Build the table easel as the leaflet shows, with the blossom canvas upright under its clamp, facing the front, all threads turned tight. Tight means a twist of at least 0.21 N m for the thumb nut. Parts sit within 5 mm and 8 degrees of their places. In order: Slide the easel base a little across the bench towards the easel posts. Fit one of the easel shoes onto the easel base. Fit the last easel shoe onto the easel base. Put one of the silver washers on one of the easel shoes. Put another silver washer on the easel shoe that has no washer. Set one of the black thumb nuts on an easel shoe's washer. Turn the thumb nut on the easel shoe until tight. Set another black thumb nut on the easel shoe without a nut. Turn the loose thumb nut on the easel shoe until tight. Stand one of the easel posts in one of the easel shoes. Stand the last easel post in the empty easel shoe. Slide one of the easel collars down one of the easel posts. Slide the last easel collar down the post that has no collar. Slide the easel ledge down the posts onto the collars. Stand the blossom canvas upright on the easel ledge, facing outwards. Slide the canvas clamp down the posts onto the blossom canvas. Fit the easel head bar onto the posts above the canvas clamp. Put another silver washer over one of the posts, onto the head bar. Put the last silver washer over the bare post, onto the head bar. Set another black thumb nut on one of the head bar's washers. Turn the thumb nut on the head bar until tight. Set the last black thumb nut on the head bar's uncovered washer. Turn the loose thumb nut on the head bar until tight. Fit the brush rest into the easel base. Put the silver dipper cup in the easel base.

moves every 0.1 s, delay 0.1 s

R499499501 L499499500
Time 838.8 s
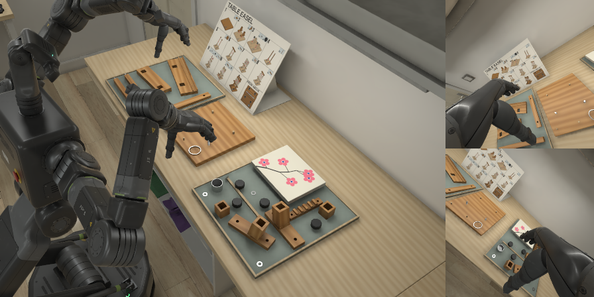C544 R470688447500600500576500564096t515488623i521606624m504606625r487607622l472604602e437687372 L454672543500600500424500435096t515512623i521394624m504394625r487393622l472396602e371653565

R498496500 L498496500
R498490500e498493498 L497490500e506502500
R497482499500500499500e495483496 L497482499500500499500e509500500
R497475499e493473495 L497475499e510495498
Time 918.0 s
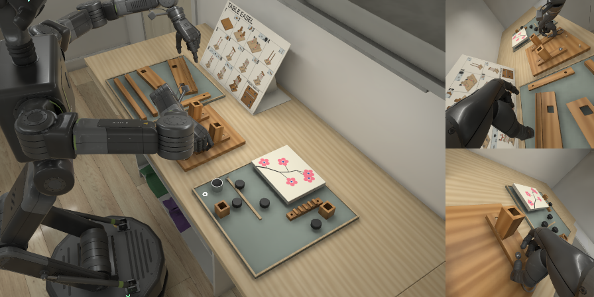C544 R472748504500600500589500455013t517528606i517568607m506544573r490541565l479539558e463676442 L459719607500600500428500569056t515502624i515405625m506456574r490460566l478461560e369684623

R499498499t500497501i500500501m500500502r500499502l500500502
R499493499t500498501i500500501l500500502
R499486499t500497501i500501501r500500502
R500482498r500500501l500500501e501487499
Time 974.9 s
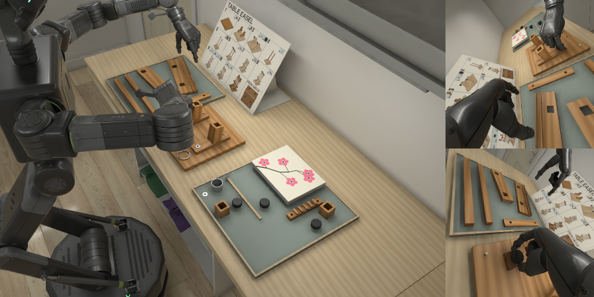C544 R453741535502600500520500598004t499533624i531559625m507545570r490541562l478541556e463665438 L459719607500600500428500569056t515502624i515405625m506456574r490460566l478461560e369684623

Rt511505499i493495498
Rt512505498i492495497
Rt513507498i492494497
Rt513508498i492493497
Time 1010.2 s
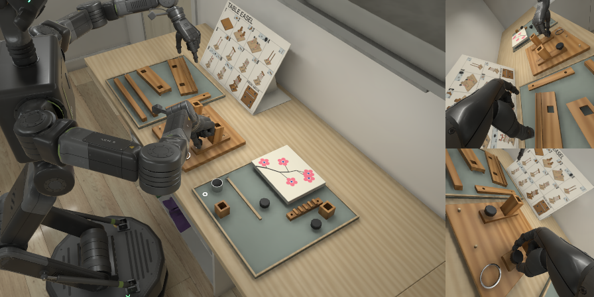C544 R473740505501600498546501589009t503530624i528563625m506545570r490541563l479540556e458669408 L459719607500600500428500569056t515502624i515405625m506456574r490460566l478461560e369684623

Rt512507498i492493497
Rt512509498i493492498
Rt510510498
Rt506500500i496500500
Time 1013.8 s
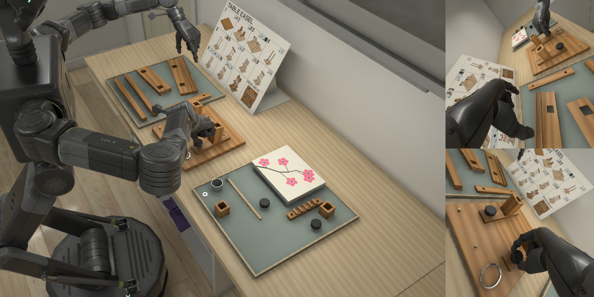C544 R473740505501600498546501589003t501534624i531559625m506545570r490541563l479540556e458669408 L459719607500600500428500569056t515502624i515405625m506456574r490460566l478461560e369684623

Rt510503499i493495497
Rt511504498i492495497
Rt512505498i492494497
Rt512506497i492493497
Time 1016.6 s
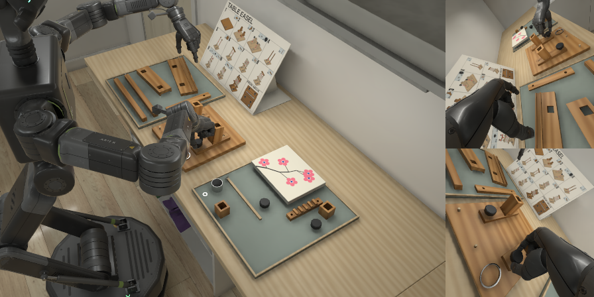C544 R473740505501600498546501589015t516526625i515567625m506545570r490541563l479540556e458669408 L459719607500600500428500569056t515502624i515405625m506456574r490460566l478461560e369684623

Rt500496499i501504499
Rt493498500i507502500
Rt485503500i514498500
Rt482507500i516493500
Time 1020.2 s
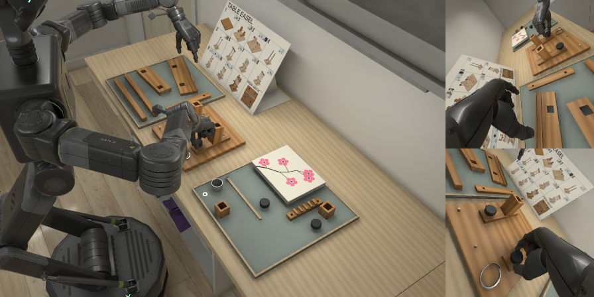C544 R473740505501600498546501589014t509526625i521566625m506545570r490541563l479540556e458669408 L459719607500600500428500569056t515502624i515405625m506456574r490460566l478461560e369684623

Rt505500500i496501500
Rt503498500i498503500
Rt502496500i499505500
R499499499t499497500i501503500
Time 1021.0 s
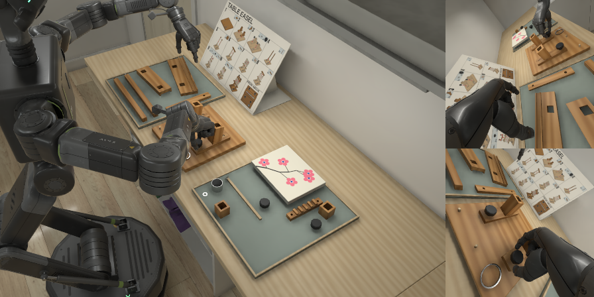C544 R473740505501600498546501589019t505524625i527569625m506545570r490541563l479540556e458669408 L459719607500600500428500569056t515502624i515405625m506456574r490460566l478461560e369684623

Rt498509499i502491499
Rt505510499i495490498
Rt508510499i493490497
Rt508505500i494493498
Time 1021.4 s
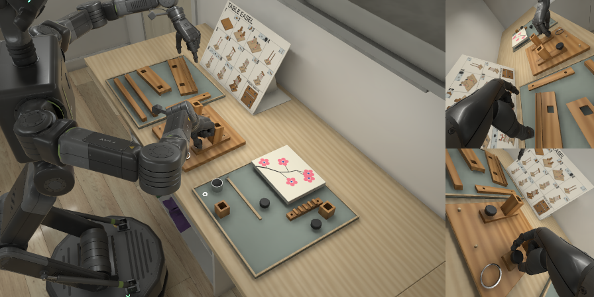C544 R473740505501600498546501589004t500533624i532559625m506545570r490541563l479540556e458669408 L459719607500600500428500569056t515502624i515405625m506456574r490460566l478461560e369684623

Rt509504500i495494498
Rt509503500i494495498
Rt510504499i493495498
Rt511505498i492495497
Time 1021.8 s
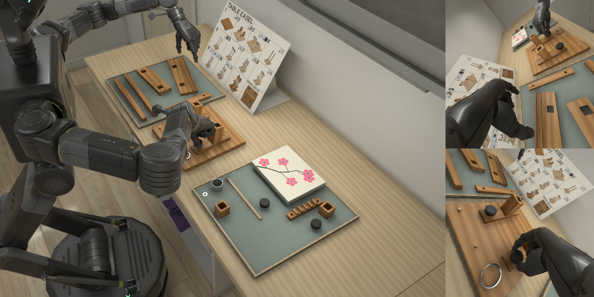C544 R473740505501600498546501589008t503531625i528562625m506545570r490541563l479540556e458669408 L459719607500600500428500569056t515502624i515405625m506456574r490460566l478461560e369684623

Rt512506498i492494497
Rt512507497i493492497
Rt511509497i494491497
Rt509510497
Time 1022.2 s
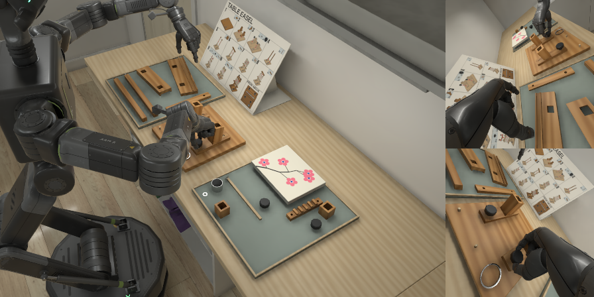C544 R473740505501600498546501589015t512526624i518566625m506545570r490541563l479540556e458669408 L459719607500600500428500569056t515502624i515405625m506456574r490460566l478461560e369684623

Rt504499500i498501500
Rt502496500i499504500
Rt500496500i500504500
Rt494497500i505503500
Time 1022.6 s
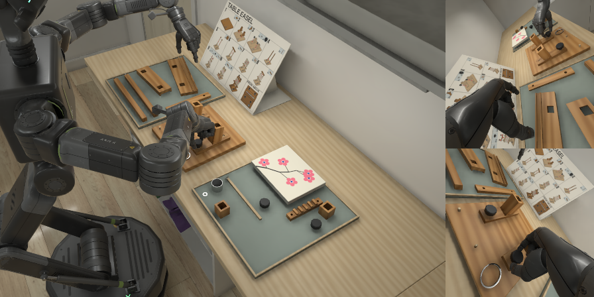C544 R473740505501600498546501589019t517523624i515569625m506545570r490541563l479540556e458669408 L459719607500600500428500569056t515502624i515405625m506456574r490460566l478461560e369684623

Rt487501500i513499500
Rt482506500i517494500
Rt485509500i513492500
Rt494510500i505491500
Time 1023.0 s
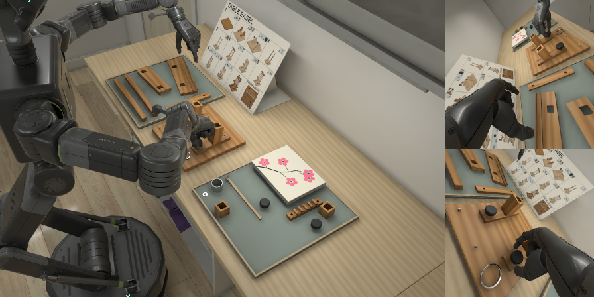C544 R473740505501600498546501589017t501525625i531567625m506545570r490541563l479540556e458669408 L459719607500600500428500569056t515502624i515405625m506456574r490460566l478461560e369684623

Rt503511499i497490498
Rt509511499i494489497
Rt510506500i495493498
Ri495494498
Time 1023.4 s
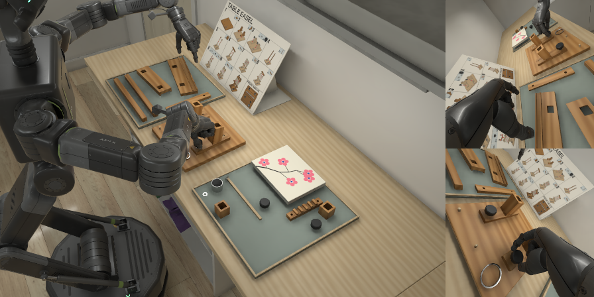C544 R473740505501600498546501589004t499533624i532560625m506545570r490541563l479540556e458669408 L459719607500600500428500569056t515502624i515405625m506456574r490460566l478461560e369684623

Rt510505500i494494498
Rt510505499i493494498
Rt511505498i492495497
Rt513506498i492494497
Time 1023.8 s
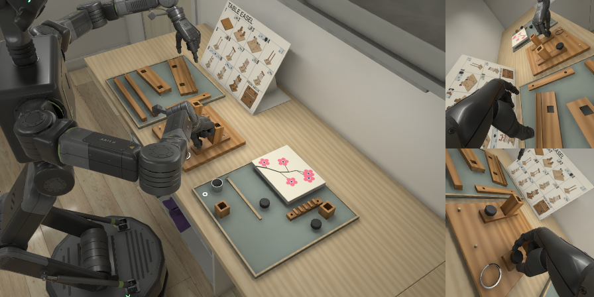C544 R473740505501600498546501589010t503530625i528563625m506545570r490541563l479540556e458669408 L459719607500600500428500569056t515502624i515405625m506456574r490460566l478461560e369684623

Rt513507497i492493497
Rt512509497i493492497
Rt510510497
Rt505500500i497501500
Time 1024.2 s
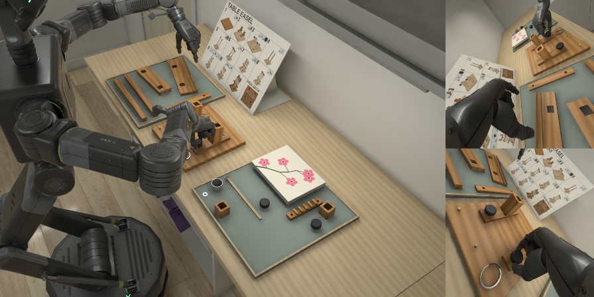C544 R473740505501600498546501589016t514525624i517566625m506545570r490541563l479540556e458669408 L459719607500600500428500569056t515502624i515405625m506456574r490460566l478461560e369684623

Rt503497500i498503500
Rt502496500i498504500
Rt497497500i502503500
R500500499t489500500i510501500
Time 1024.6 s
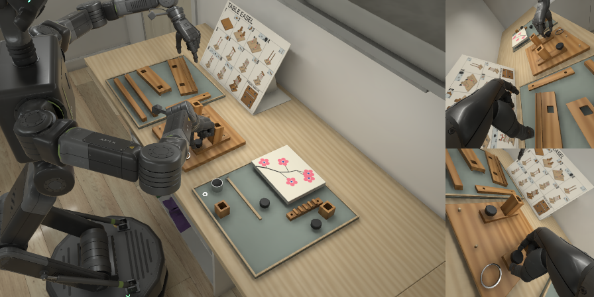C544 R473740505501600498546501589021t517522624i515570625m506545570r490541563l479540556e458669408 L459719607500600500428500569056t515502624i515405625m506456574r490460566l478461560e368684623

Rt483505500i516496500
Rt483508500i516492500
Rt491509500i509491500
Rt500510499i500491499
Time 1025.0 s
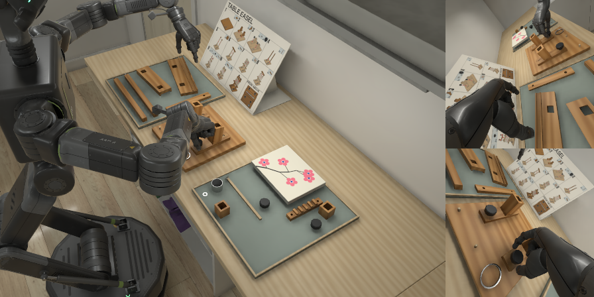C544 R473740505501600498546501589014t498527625i533565625m506545570r490541563l479540556e458669408 L459719607500600500428500569056t515502624i515405625m506456574r490460566l478461560e369684623

Rt507511499i494490498
Rt508510499i493490497
Rt509505500i495493498
Rt509504500i495494498
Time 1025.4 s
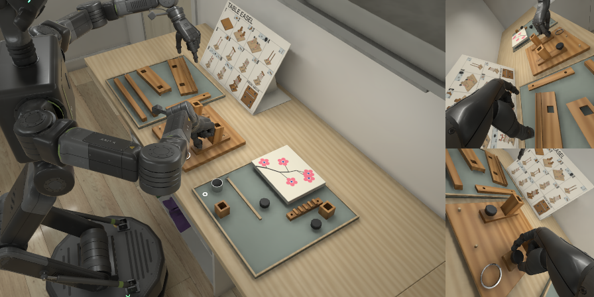C544 R473740505501600498546501589004t500534624i531560625m506545570r490541563l479540556e458669408 L459719607500600500428500569056t515502624i515405625m506456574r490460566l478461560e369684623

Rt509503499i494495497
Rt510504498i493495497
Rt511505498i492495497
Rt512506498i492494498
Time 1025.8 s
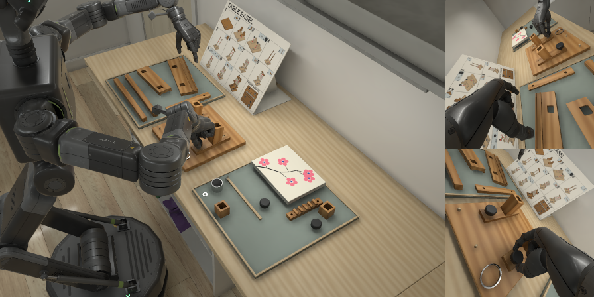C544 R473740505501600498546501589010t505530624i526564625m506545570r490541563l479540556e458669408 L459719607500600500428500569056t515502624i515405625m506456574r490460566l478461560e369684623

Rt512507498i493492498
Rt510509498i494491498
Rt508510497
Rt503498500i497502500
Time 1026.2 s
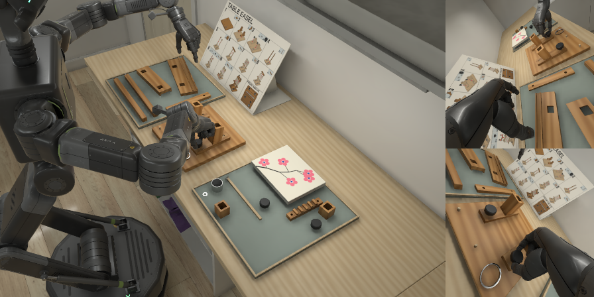C544 R473740505501600498546501589015t515526624i516567625m506545570r490541563l479540556e458669408 L459719607500600500428500569056t515502624i515405625m506456574r490460566l478461560e369684623

Rt502495500i499504500
Rt500496500i501504500
Rt493498500i507502500
Rt486503500i514498500
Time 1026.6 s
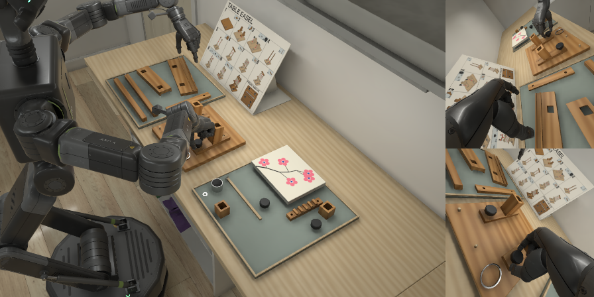C544 R473740505501600498546501589021t516522624i516571625m506545570r490541563l479540556e458669408 L459719607500600500428500569056t515502624i515405625m506456574r490460566l478461560e369684623

Rt482507500i516493500
Rt487509499i511492499
Rt496509500i504491499
Rt505510499i497490498
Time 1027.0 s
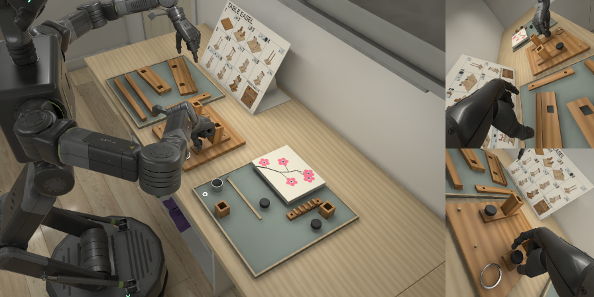C544 R473740505501600498546501589011t497529624i533564625m506545570r490541563l479540556e458669408 L459719607500600500428500569056t515502624i515405625m506456574r490460566l478461560e369684623

Rt508511499i494490498
Rt509506500
Ri495494498
Rt510505500i494495498
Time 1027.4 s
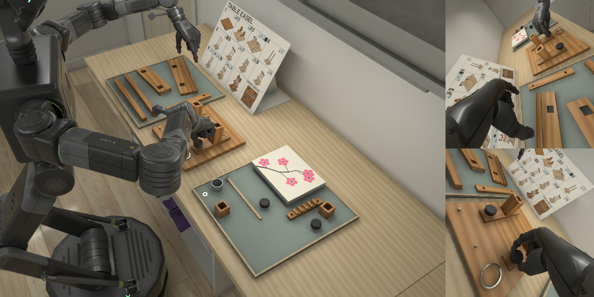C544 R473740505501600498546501589005t500532624i531560625m506545570r490541563l479540556e458669408 L459719607500600500428500569056t515502624i515405625m506456574r490460566l478461560e369684623

Rt511505498i493495497
Rt512505498i492495497
Rt513506498i492494497
Rt512508498i492493498
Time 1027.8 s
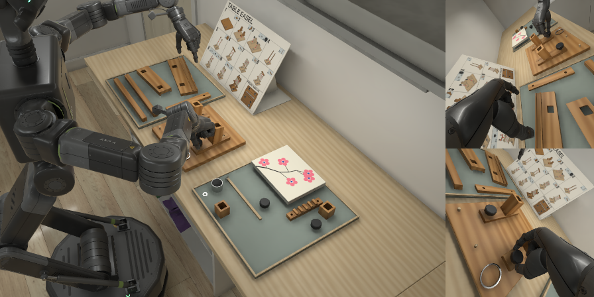C544 R473740505501600498546501589012t506528624i525564625m506545570r490541563l479540556e458669408 L459719607500600500428500569056t515502624i515405625m506456574r490460566l478461560e369684623

Rt511509498i493492498
Rt509510497
Rt505500500i497501500
Rt503497500i498504500
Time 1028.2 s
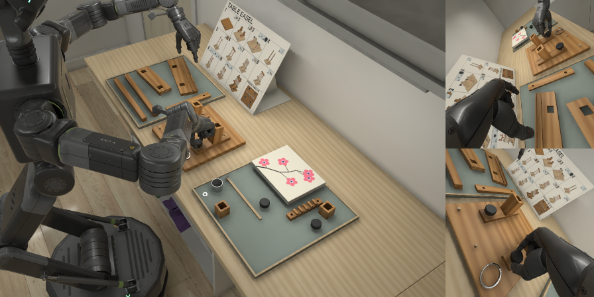C544 R473740505501600498546501589016t515525624i516567625m506545570r490541563l479540556e458669408 L459719607500600500428500569056t515502624i515405625m506456574r490460566l478461560e369684623

Rt502496500i499505500
Rt497497499i504503499
Rt488500499i511499499
Rt482506500i516494500
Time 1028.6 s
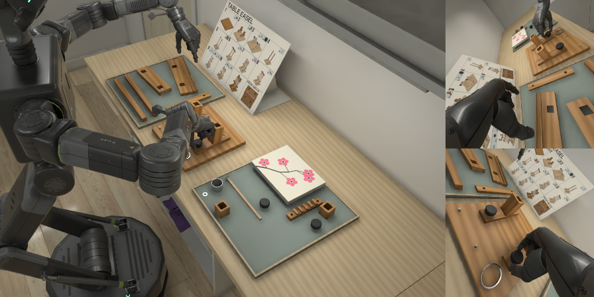C544 R473740505501600498546501589022t515522624i518571625m506545570r490541563l479540556e458669408 L459719607500600500428500569056t515502624i515405625m506456574r490460566l478461560e369684623

Rt483509500i514492500
Rt492509500i507492500
Rt502510500i499491499
Rt508511499i494490498
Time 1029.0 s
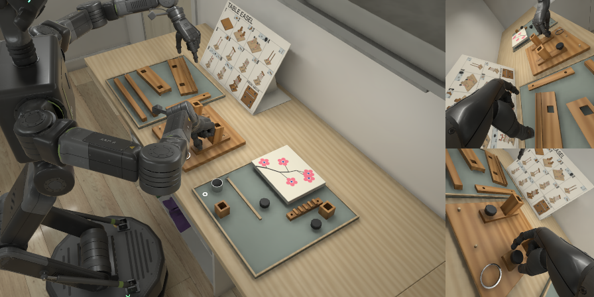C544 R473740505501600498546501589008t497530624i533562625m506545570r490541563l479540556e458669408 L459719607500600500428500569056t515502624i515405625m506456574r490460566l478461560e369684623

Rt510507500
Ri495493498
Rt509504500i495494498
Rt509504499i493494498
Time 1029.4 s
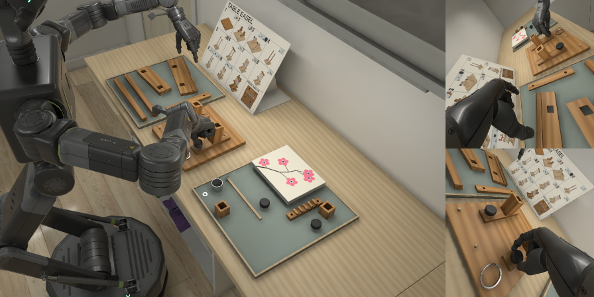C544 R473740505501600498546501589006t501532625i531560625m506545570r490541563l479540556e458669408 L459719607500600500428500569056t515502624i515405625m506456574r490460566l478461560e369684623

Rt511505498i492495497
Rt512506498i492494497
Rt512507497i492493497
Rt512509497i493492497
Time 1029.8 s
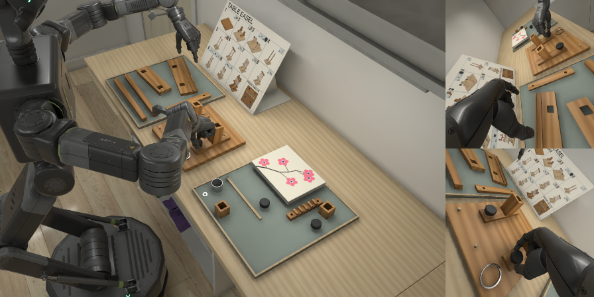C544 R473740505501600498546501589014t508527624i523565625m506545570r490541563l479540556e458669408 L459719607500600500428500569056t515502624i515405625m506456574r490460566l478461560e369684623

Rt510510497i494491497
Rt505500500i496501500
Rt503498500i498503500
Rt502496500i499505500
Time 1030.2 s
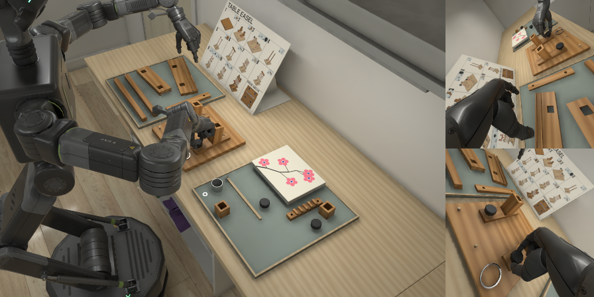C544 R473740505501600498546501589017t516524624i515568625m506545570r490541563l479540556e458670408 L459719607500600500428500569056t515502624i515405625m506456574r490460566l478461560e369684623

Rt499497500i502503500
Rt491499500i508501500
Rt484504500i515496500
Rt483508500i517492500
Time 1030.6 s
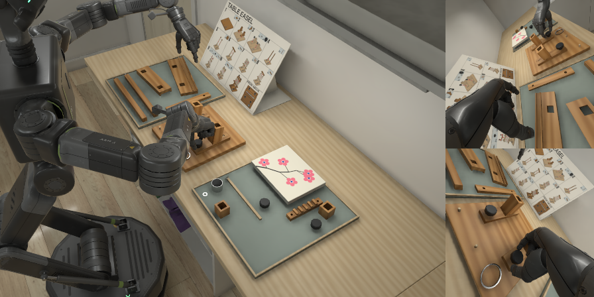C544 R473740505501600498546501589022t514521624i518571625m506545570r490541563l479540556e458669408 L459719607500600500428500569056t515502624i515405625m506456574r490460566l478461560e369684623

Rt489509500i510492500
Rt498509499i502491499
Rt505510499i495490498
Rt508510499i493490498
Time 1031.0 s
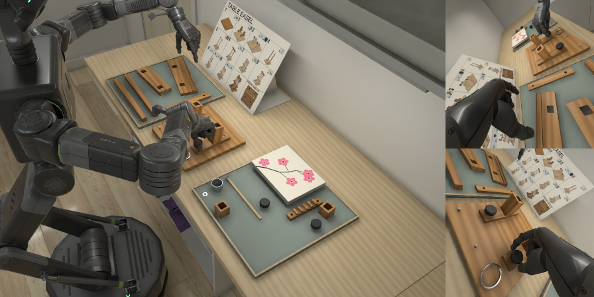C544 R473740505501600498546501589008t498531624i533562625m506545570r490541563l479540556e458669408 L459719607500600500428500569056t515502624i515405625m506456574r490460566l478461560e369684623

Rt509505500i495493498
Ri495494498
Rt510505499i494494497
Rt510504499i493495497
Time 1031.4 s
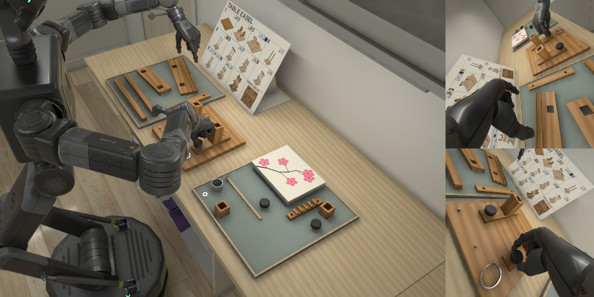C544 R473740505501600498546501589006t502532624i530561625m506545570r490541563l479540556e458669408 L459719607500600500428500569056t515502624i515405625m506456574r490460566l478461560e369684623

Rt512505498i492495497
Rt513506498i492494497
Rt512508498i492493498
Rt511509498i494491498
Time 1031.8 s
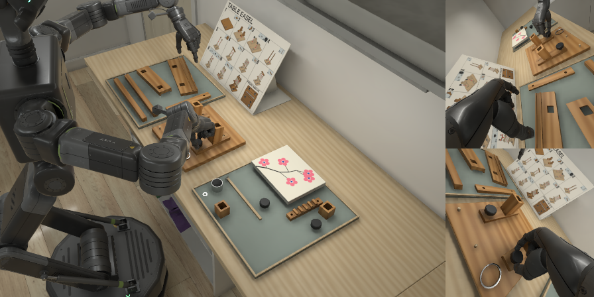C544 R473740505501600498546501589013t508527624i523565625m506545570r490541563l479540556e458669408 L459719607500600500428500569056t515502624i515405625m506456574r490460566l478461560e369684623

hold
R499499499t504499500i497501500
Rt502496499i498504499
Rt501496499i499504499
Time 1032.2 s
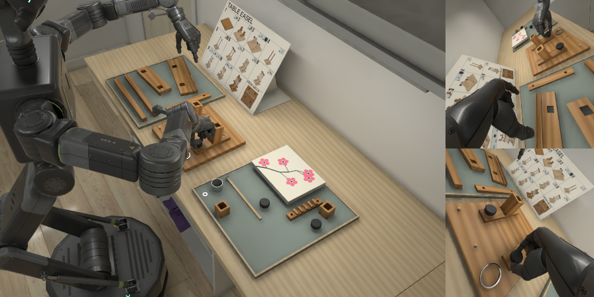C544 R473740505501600498546501589017t516524625i515568625m506545570r490541563l479540556e458669408 L459719607500600500428500569056t515502624i515405625m506456574r490460566l478461560e369684623

Rt495497500i505503500
Rt487501500i513499500
Rt482507500i517494500
Rt485509500i513492500
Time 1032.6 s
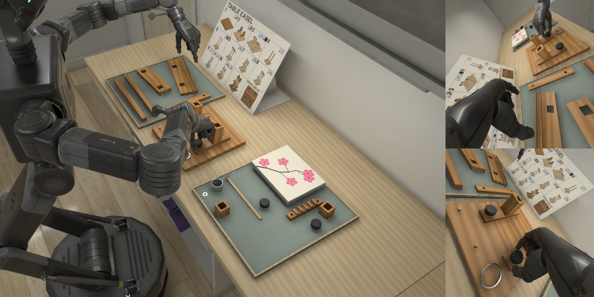C544 R473740505501600498546501589021t508522624i524570625m506545570r490541563l479540556e458669408 L459719607500600500428500569056t515502624i515405625m506456574r490460566l478461560e369684623

Rt494509500i505491500
Rt503510500i498490499
Rt508511499i494489498
Rt509507500i494492498
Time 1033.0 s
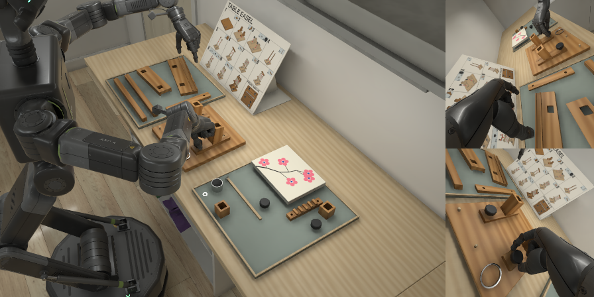C544 R473740505501600498546501589005t499533624i532560625m506545570r490541563l479540556e458669408 L459719607500600500428500569056t515502624i515405625m506456574r490460566l478461560e369684623

Rt508504500
Rt508503499i494494497
Rt510504499i493495497
Rt511504498i492495497
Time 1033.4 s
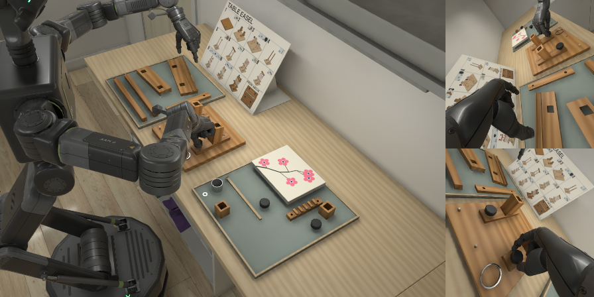C544 R473740505501600498546501589007t502531624i529561625m506545570r490541563l479540556e458669408 L459719607500600500428500569056t515502624i515405625m506456574r490460566l478461560e369684623

Rt512506498i492494497
Rt512507497i492493497
Rt511509497i493491497
Rt509510498
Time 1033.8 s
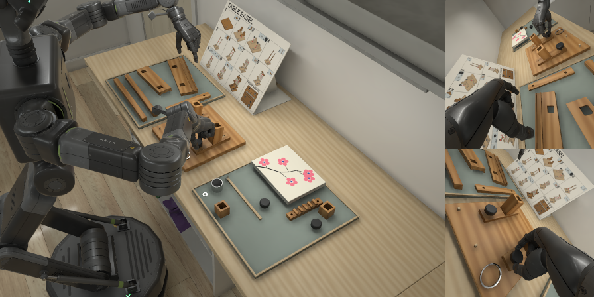C544 R473740505501600498546501589015t511526624i519567625m506545570r490541563l479540556e458670408 L459719607500600500428500569056t515502624i515405625m506456574r490460566l478461560e369684623

Rt505500500i497500500
Rt503497500i498503500
Rt502496500i499504500
R499499499t498497500i503503500
